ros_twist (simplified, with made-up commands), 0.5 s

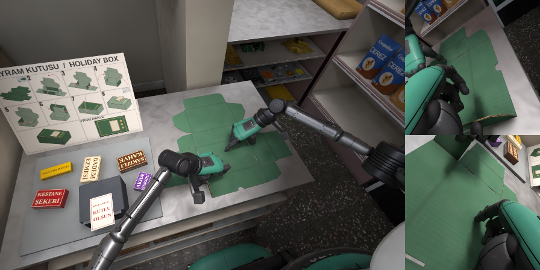R 512 -97 12, 1 3 -100, 0 100 3, 73, tips 14 -16 121, 15 101 125, 6 43 75, -10 40 66, -21 39 60. L 396 58 52, 0 -8 -100, -18 98 -8, 28, tips 16 -18 106, 16 -78 108, 6 -44 75, -10 -40 66, -22 -40 60. Base. Camera 148 205 696, 54 -21 -81, -29 -95 5

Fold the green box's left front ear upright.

right_twist: {linear: {x: 0.000, y: 0.000, z: 0.000}, angular: {x: 0.00, y: 0.00, z: -0.01}}
right_gripper: {position: 0.057}
right_thumb: {thumb_x: 0.000, thumb_y: 0.000, thumb_z: 0.000}
right_index: {index_x: 0.000, index_y: 0.000, index_z: 0.000}
right_middle: {middle_x: 0.000, middle_y: 0.000, middle_z: 0.000}
right_ring: {ring_x: 0.000, ring_y: 0.000, ring_z: 0.000}
right_little: {little_x: 0.000, little_y: 0.000, little_z: 0.000}
left_twist: {linear: {x: -0.001, y: -0.100, z: -0.050}, angular: {x: 0.00, y: 0.00, z: 0.00}}
left_gripper: {position: 0.029}
left_thumb: {thumb_x: 0.000, thumb_y: 0.003, thumb_z: 0.001}
left_index: {index_x: 0.000, index_y: 0.000, index_z: 0.000}
left_middle: {middle_x: 0.000, middle_y: 0.000, middle_z: 0.000}
left_ring: {ring_x: 0.000, ring_y: 0.000, ring_z: 0.000}
left_little: {little_x: 0.000, little_y: 0.000, little_z: 0.000}
cmd_vel: {linear: {x: 0.000, y: 0.000}, angular: {z: 0.000}}
